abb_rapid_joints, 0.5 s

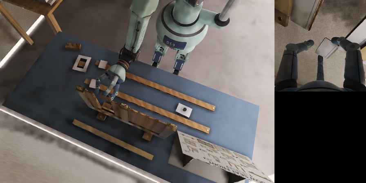R joints 23 45 118 -17 -79 -84, 615 -200 327, 99 -12 -1, 12 99 0, 58, tips 0 -28 147, 37 21 147, -34 20 147. Torso joints 301. Base. Camera 822 27 1026, -36 -12 -92, -38 92 3
MoveAbsJ [23.4,44.5,118.2,-16.8,-79.2,-84.4], vmax, fine, tool0;
g_MoveTo 57.7;
Set_thumb [0.0,-28.2,146.8];
Set_index [37.5,21.2,147.1];
Set_middle [-33.7,20.3,146.9];
Set_torso [300.5];
Set_base [0.0,0.0,0.0];

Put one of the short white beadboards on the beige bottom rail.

MoveAbsJ [23.4,45.5,117.9,-16.7,-79.8,-84.7], vmax, fine, tool0;
g_MoveTo 42.2;
Set_index [26.9,19.8,146.1];
Set_middle [-22.7,19.3,144.9];
